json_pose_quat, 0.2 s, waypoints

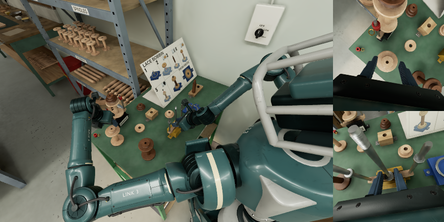R 389 213 76, 51 47 -72, 68 -74 -1, 29. L 395 537 151, 33 -11 -94, -30 -95 0, 56. Base. Camera -86 329 711, 66 -10 -74, -19 -98 -4
{"right": {"position": [0.389, 0.213, 0.076], "rotation": [0.140, -0.865, -0.335, -0.348], "gripper": 0.029}, "left": {"position": [0.395, 0.537, 0.151], "rotation": [0.028, 0.973, -0.149, 0.174], "gripper": 0.056}, "base": [0.000, 0.000, 0.000]}

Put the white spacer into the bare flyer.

{"right": {"position": [0.384, 0.208, 0.083], "rotation": [0.140, -0.865, -0.335, -0.347], "gripper": 0.042}, "left": {"position": [0.395, 0.537, 0.131]}}
